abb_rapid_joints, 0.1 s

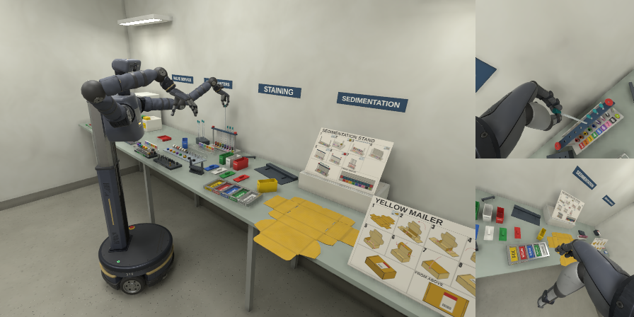R joints 9 120 21 118 109 -69 37, 425 -332 496, 0 0 -100, 100 0 0, 96, tips 15 -12 123, 21 106 124, 4 106 125, -13 107 122, -28 104 102. L joints 81 32 -26 52 23 -90 21, 715 460 404, 2 3 -100, -87 -48 -3, 4, tips 13 -36 125, 24 -54 125, 7 -57 126, -10 -41 61, -21 -40 55. Torso joints 778. Base. Camera 512 -1730 777, 13 92 -36, 99 -14 2
T_ROB_R: MoveAbsJ [8.9,119.7,20.6,118.3,109.0,-68.9,37.0], vmax, fine, tool0;
T_ROB_R: g_MoveTo 96.0;
T_ROB_R: Set_thumb [14.9,-12.1,123.1];
T_ROB_R: Set_index [21.1,105.7,124.2];
T_ROB_R: Set_middle [4.0,106.3,125.3];
T_ROB_R: Set_ring [-12.5,106.7,121.6];
T_ROB_R: Set_little [-28.1,104.4,102.2];
T_ROB_L: MoveAbsJ [80.6,32.4,-26.5,51.9,22.6,-90.2,20.9], vmax, fine, tool0;
T_ROB_L: g_MoveTo 4.5;
T_ROB_L: Set_thumb [13.3,-35.9,124.8];
T_ROB_L: Set_index [23.8,-53.8,125.1];
T_ROB_L: Set_middle [7.1,-56.9,126.0];
T_ROB_L: Set_ring [-9.5,-41.0,61.2];
T_ROB_L: Set_little [-21.3,-40.2,54.9];
Set_torso [777.8];
Set_base [0.0,0.0,0.0];

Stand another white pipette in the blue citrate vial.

T_ROB_R: MoveAbsJ [9.0,119.7,20.5,118.3,108.9,-68.9,36.9], vmax, fine, tool0;
T_ROB_R: Set_thumb [14.9,-12.0,123.1];
T_ROB_L: MoveAbsJ [80.3,32.4,-26.4,51.6,22.6,-89.6,20.9], vmax, fine, tool0;
T_ROB_L: g_MoveTo 0.0;
T_ROB_L: Set_thumb [13.7,-40.8,123.4];
T_ROB_L: Set_index [23.3,-51.4,124.3];
T_ROB_L: Set_middle [6.9,-54.2,125.6];
T_ROB_L: Set_ring [-9.6,-41.2,61.1];
T_ROB_L: Set_little [-21.0,-40.2,54.7];
